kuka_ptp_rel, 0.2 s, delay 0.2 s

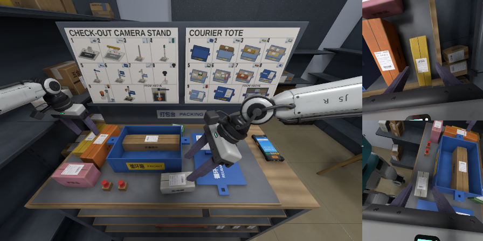R joints 123 38 -126 119 -52 38 -39, 378 -30 141, -3 54 -84, 100 7 1, 69. L joints 95 49 -103 50 99 -77 -4, 601 476 83, 14 -1 -99, 7 100 0, 88. Torso joints 384. Base. Head 0 38. Camera 156 0 506, 79 0 -62, 0 -100 0

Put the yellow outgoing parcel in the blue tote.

R: PTP_REL {A1 -0.06, A2 -0.11, A3 0.04, A4 -0.13, A5 0.05, A6 0.03, A7 -0.01}
L: PTP_REL {A1 -2.02, A2 -0.91, A3 0.34, A4 -1.20, A5 -0.06, A6 1.56, A7 0.24}
L: GRIP(88.0)
